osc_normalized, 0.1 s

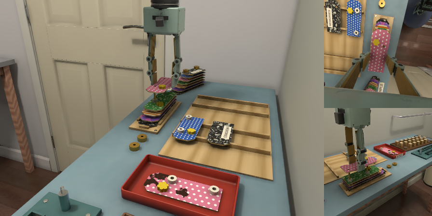R 515 586 1035, 0 0 -100, -100 -1 0, 64. Camera 808 -215 1302, -32 86 -41, 94 35 1

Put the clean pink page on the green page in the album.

[0.000, 0.000, -0.019, 0.000, 0.000, 0.000, 0.28]
